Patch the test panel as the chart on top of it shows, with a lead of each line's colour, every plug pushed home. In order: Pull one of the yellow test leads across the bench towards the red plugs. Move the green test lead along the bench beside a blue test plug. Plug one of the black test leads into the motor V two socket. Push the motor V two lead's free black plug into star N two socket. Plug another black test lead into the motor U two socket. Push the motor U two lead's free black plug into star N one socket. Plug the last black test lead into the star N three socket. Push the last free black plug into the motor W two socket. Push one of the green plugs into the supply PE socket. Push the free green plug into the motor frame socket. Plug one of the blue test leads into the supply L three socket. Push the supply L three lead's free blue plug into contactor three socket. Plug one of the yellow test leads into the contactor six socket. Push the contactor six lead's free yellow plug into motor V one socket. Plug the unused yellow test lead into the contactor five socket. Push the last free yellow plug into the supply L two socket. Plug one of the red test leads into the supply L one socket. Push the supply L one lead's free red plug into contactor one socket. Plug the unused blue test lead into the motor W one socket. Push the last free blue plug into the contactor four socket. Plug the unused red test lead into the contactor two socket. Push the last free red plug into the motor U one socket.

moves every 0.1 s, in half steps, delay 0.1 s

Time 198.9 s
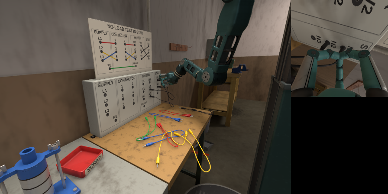C516 R530544512437525574506407537000t500493635i505503635m494503635e582525413

R511500491t500486501i513507501m488507501
R513500492t500486502i514508502m487507502
R516506490t500489501i508504502m493504502
R516498486t500495500
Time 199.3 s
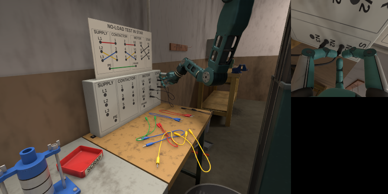C516 R532544511437525574506407537023t500479637i517510636m483510636e583526412

R518484484t500501500
R523472481497506494500t500503500i499500500
R529464478492514487500t500503500
R532460476486520482500
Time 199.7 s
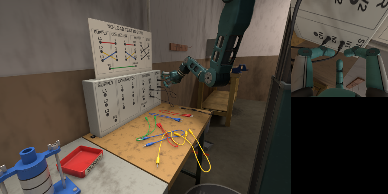C516 R535541509439527574505407537026t500478637i518511637m482511636e584526410

R534458474485522480500t500502499
R534458476487522480500
R531460478487522480500
R522470485490516486500
